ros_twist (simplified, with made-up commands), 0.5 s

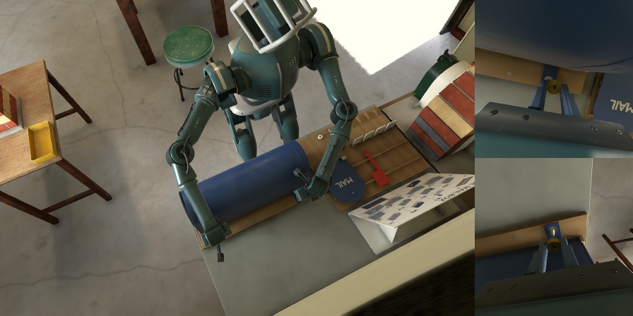R 469 -461 828, -30 0 -96, -1 -100 0, 27. L 475 -61 829, -29 0 -96, 0 100 0, 25. Base. Camera 825 -420 2023, -47 13 -87, 42 90 -9

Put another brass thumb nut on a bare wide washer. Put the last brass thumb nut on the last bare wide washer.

right_twist: {linear: {x: 0.004, y: 0.000, z: -0.027}, angular: {x: 0.00, y: 0.00, z: 0.00}}
right_gripper: {position: 0.023}
left_twist: {linear: {x: -0.003, y: -0.020, z: -0.030}, angular: {x: 0.00, y: 0.00, z: 0.00}}
left_gripper: {position: 0.023}
cmd_vel: {linear: {x: 0.000, y: 0.000}, angular: {z: 0.000}}
